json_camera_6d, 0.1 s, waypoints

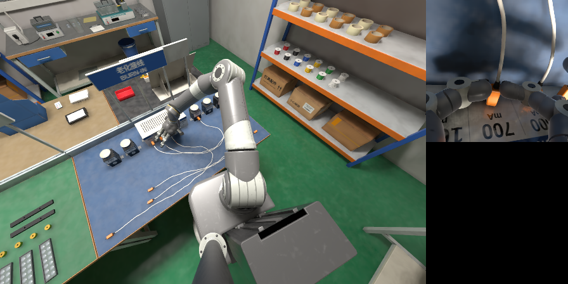R -309 -43 1026, -33 51 79, -64 50 -58, 8, tips 0 -19 158, 30 92 177, 0 13 160, -30 92 177. Base. Camera 1698, 0 -50 -86
{"arm": {"position": [-0.309, -0.043, 1.026], "rotation": [0.692, 0.702, -0.167, -0.644, 0.495, -0.584], "gripper": 0.008, "thumb": [0.000, -0.019, 0.158], "index": [0.030, 0.092, 0.177], "middle": [0.000, 0.013, 0.160], "ring": [-0.030, 0.092, 0.177]}, "base": [0.000, 0.000, 0.000]}

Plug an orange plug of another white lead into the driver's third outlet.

{"arm": {"position": [-0.309, -0.044, 1.026], "rotation": [0.684, 0.712, -0.158, -0.648, 0.492, -0.581], "gripper": 0.000, "thumb": [0.000, -0.018, 0.157], "index": [0.030, 0.092, 0.176], "middle": [0.000, 0.012, 0.159], "ring": [-0.030, 0.092, 0.177]}, "base": [0.000, 0.000, 0.000]}
